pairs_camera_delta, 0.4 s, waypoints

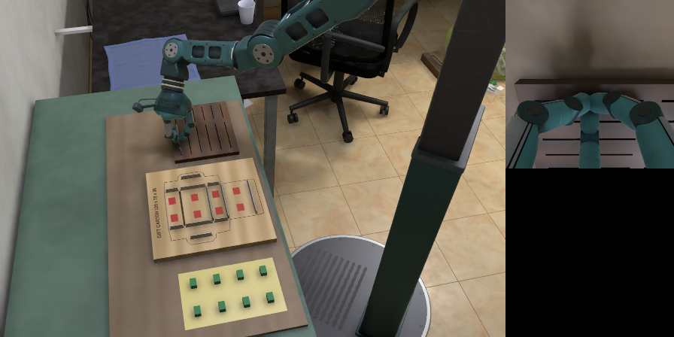R -212 -90 1458, 0 70 72, 31 -68 66, 0, tips 0 -7 152, 6 3 151, -8 5 153. Base. Camera 1016, 0 -70 -71

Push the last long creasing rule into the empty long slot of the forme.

position x=+0 y=-14 z=-21 grip=+20 thumb thumb_x=+0 thumb_y=+19 thumb_z=-12 index index_x=-24 index_y=-14 index_z=-20 middle middle_x=+27 middle_y=-16 middle_z=-22 | base forward=+0 left=+0 turn_left=+0.0
